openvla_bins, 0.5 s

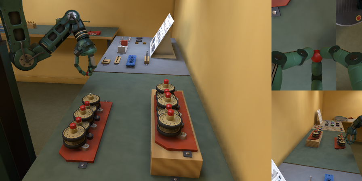R -227 -86 998, -2 89 46, -76 -31 57, 14, tips 0 -15 152, 13 7 152, -14 8 151. Base. Camera 500, 2 -89 -46

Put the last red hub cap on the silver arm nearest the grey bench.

152 167 44 127 163 146 0 128 128 128 128 128 128 128 128 128 128 128 128
